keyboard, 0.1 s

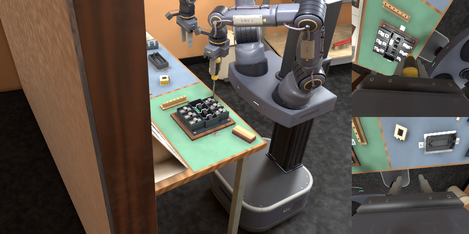R 46 887 1599, 0 100 0, -48 0 88, 45. L 154 851 1308, 0 100 0, 62 0 79, 29. Base. Camera 1915, 0 64 77, 100 0 0

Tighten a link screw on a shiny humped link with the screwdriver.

L> q11 x29
